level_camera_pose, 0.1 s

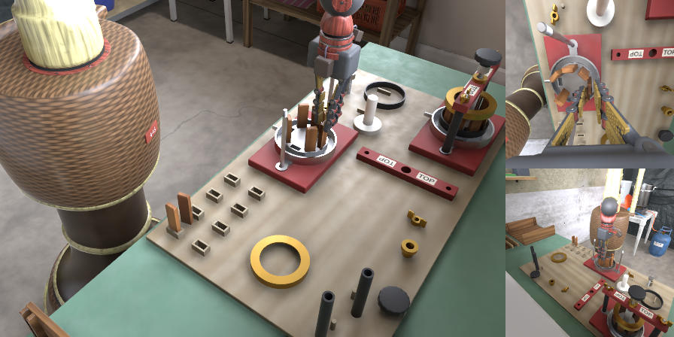R 158 635 833, -1 100 0, 80 0 -60, 18. Camera 1530, 0 69 73, 100 0 0
R540659458499600500580500440018

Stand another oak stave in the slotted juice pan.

R537649456499600500584500446022
